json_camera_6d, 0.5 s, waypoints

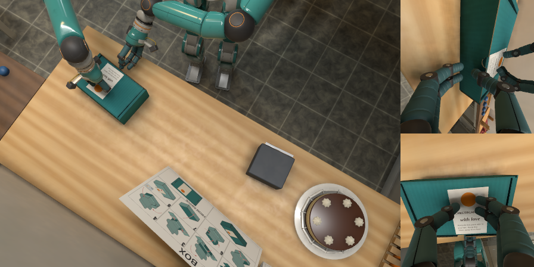R -344 -166 1079, -2 26 97, -78 -61 14, 27, tips 0 -22 145, 12 23 147, -12 22 147. L -270 -248 1137, -49 71 51, -41 33 -85, 14, tips 0 16 146, 12 -15 147, -12 -16 147. Base. Camera 1105, -1 -21 -98
{"right": {"position": [-0.344, -0.166, 1.079], "rotation": [-0.628, 0.749, -0.212, -0.778, -0.611, 0.145], "gripper": 0.027, "thumb": [0.000, -0.022, 0.145], "index": [0.012, 0.023, 0.147], "middle": [-0.012, 0.022, 0.147]}, "left": {"position": [-0.270, -0.248, 1.137], "rotation": [0.772, 0.622, -0.130, -0.407, 0.328, -0.853], "gripper": 0.014, "thumb": [0.000, 0.016, 0.146], "index": [0.012, -0.015, 0.147], "middle": [-0.012, -0.016, 0.147]}, "base": [0.000, 0.000, 0.000]}

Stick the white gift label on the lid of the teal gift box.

{"right": {"position": [-0.309, -0.210, 1.096], "rotation": [-0.622, 0.756, -0.205, -0.783, -0.605, 0.143], "gripper": 0.029, "thumb": [0.000, -0.023, 0.146], "index": [0.012, 0.021, 0.147], "middle": [-0.012, 0.025, 0.148]}, "left": {"position": [-0.270, -0.248, 1.137], "rotation": [0.773, 0.620, -0.134, -0.407, 0.322, -0.855], "gripper": 0.015, "thumb": [0.000, 0.016, 0.146], "index": [0.012, -0.015, 0.147], "middle": [-0.012, -0.016, 0.147]}, "base": [0.000, 0.000, 0.000]}
